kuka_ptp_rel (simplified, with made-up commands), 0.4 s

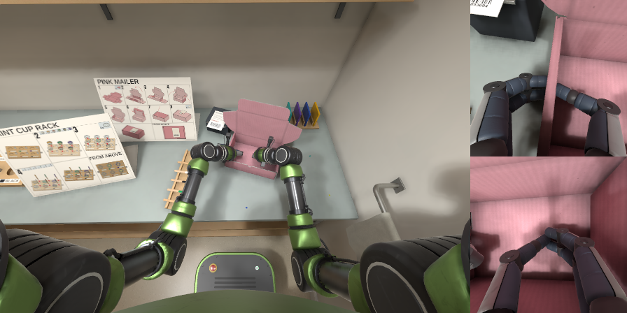R joints -5 0 104 36 -69 99, 572 -127 23, 41 -4 -91, -25 -97 -7, 0, tips 0 -6 145, 12 3 146, -12 2 145. L joints -14 7 91 42 -65 66, 629 23 22, 66 -12 -74, -24 -97 -6, 5, tips 0 14 128, 12 -8 129, -12 -9 130. Torso joints 629. Base. Head 0 58. Camera 102 0 800, 53 0 -85, 0 -100 0

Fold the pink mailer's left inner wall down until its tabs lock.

R: PTP_REL {A1 0.02, A2 0.11, A3 -0.18, A4 0.02, A5 0.00, A6 -0.02}
L: PTP_REL {A1 -0.05, A2 0.33, A3 -1.54, A4 0.35, A5 0.89, A6 -0.82}
L: GRIP(0.0)
L: SET_thumb({thumb_x 0.0, thumb_y -0.5, thumb_z 0.9})
